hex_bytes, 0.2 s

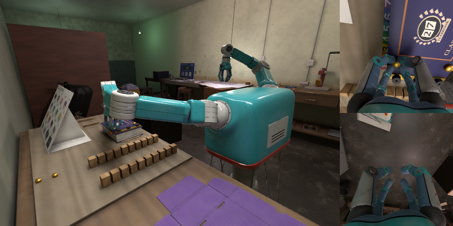R 405 136 1228, 1 100 0, -15 0 99, 28, tips 0 -21 123, 21 0 123, 0 21 124, -21 0 123. L -303 333 808, 1 100 1, -6 -1 100, 13, tips 0 12 123, 12 0 123, 0 -14 123, -14 0 123. Base. Camera 410, 0 30 95, 100 1 0

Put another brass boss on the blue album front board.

800800800800800800C6B8008008008008008008008008008008008007FD80580E800800800FFF7FA81580F8208008138007D582A7CD80081D800800800
